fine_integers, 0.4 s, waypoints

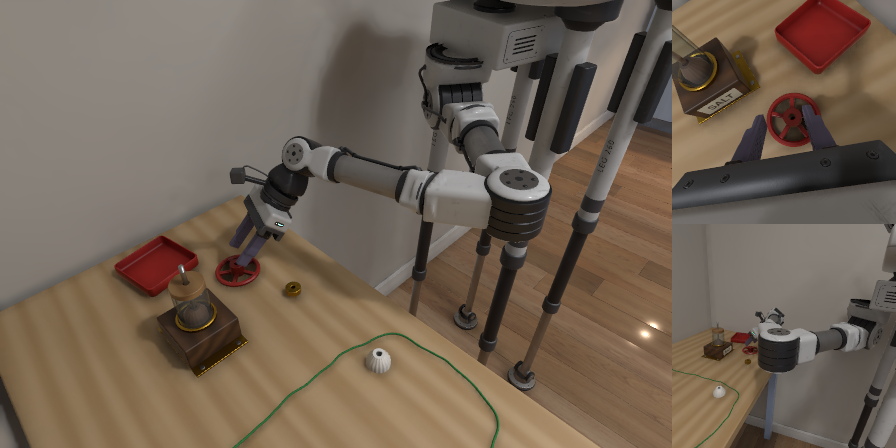R 738 13 923, 65 -5 -76, -8 -100 -1, 48. Base. Camera 876 679 1502, -36 -69 -62, -88 47 -2
73825,1299,92277,29247,-1232,10757,4771,0,0,0

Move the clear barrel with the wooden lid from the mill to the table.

80710,11640,103132,29789,1243,10895,7971,-20,6,-1
